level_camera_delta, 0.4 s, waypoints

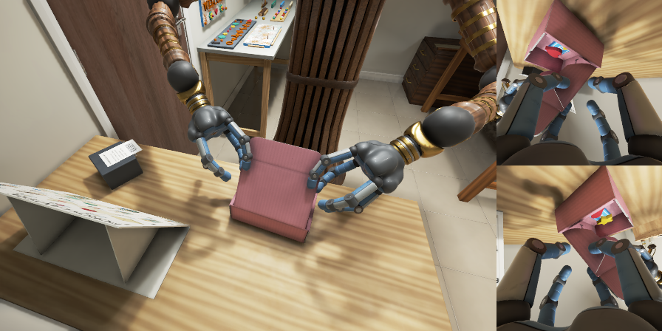R -36 445 406, 49 58 -66, 71 -70 -9, 55, tips 0 -36 179, 37 1 179, -1 38 180, -36 0 179. L 180 445 324, -79 58 -18, 60 70 -39, 55, tips 0 37 179, 37 -1 179, -1 -37 179, -37 0 179. Base. Camera 1396, 0 73 69, 100 0 0

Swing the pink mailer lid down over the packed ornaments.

R505519512484498504498i501500500m502498499r500500500 L504518513486502507499t500500500i501500501m502501500r500500500 B500500500
